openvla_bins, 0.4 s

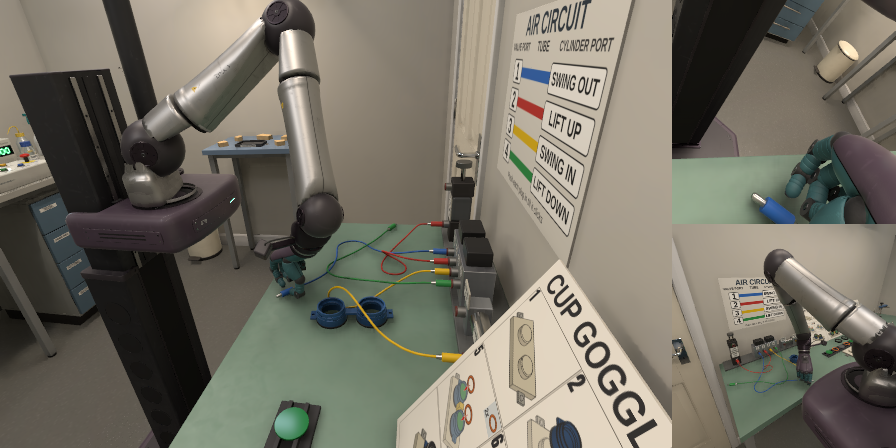R -101 145 759, 5 91 41, -64 -29 71, 14, tips 17 26 107, 17 68 108, 6 43 74, -10 40 66, -22 39 59. Base. Camera 454, -7 -90 -43

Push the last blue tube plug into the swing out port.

128 132 130 128 128 128 38 128 128 128 128 128 128 128 128 128 128 128 128 128 128 128 128 128 128
